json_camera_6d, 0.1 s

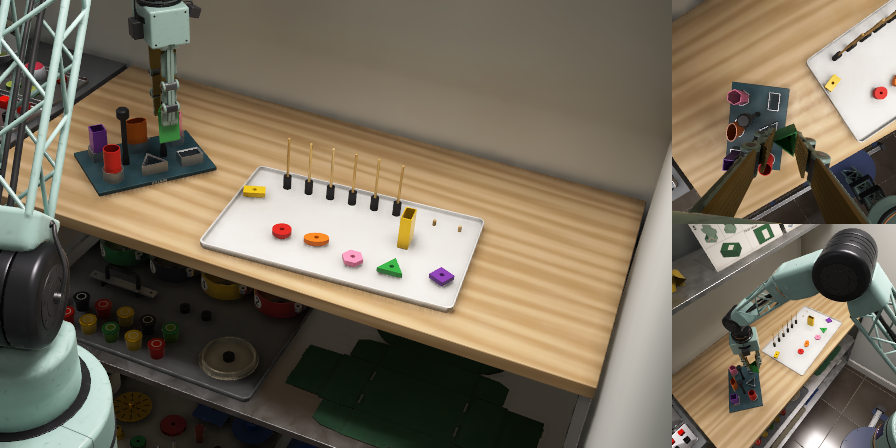R -357 -241 1969, -6 82 57, 48 52 -71, 37. Base. Camera 1987, 7 -82 -57
{"arm": {"position": [-0.357, -0.241, 1.969], "rotation": [0.878, -0.229, 0.420, 0.475, 0.521, -0.709], "gripper": 0.037}, "base": [0.000, 0.000, 0.000]}

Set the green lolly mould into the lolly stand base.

{"arm": {"position": [-0.386, -0.241, 1.990], "rotation": [0.877, -0.226, 0.424, 0.475, 0.535, -0.699], "gripper": 0.028}, "base": [0.000, 0.000, 0.000]}
